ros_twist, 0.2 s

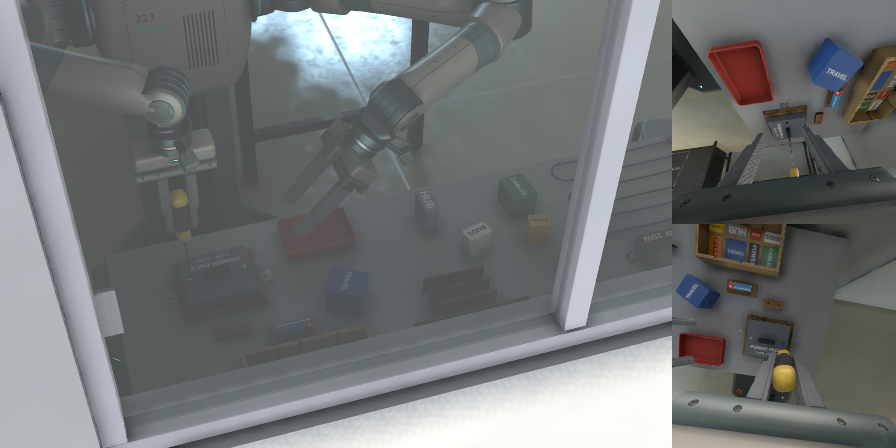R 561 -82 181, 0 -2 -100, 3 -100 2, 29. L 554 117 136, 0 -66 -75, 100 0 0, 70. Base. Camera 1875 -185 1446, -68 19 -70, 28 96 -1

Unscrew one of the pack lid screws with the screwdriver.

right_twist: {linear: {x: 0.000, y: 0.000, z: 0.000}, angular: {x: -0.01, y: 0.02, z: 2.16}}
right_gripper: {position: 0.000}
left_twist: {linear: {x: 0.000, y: 0.000, z: 0.000}, angular: {x: 0.00, y: 0.00, z: 0.00}}
left_gripper: {position: 0.070}
cmd_vel: {linear: {x: 0.000, y: 0.000}, angular: {z: 0.00}}
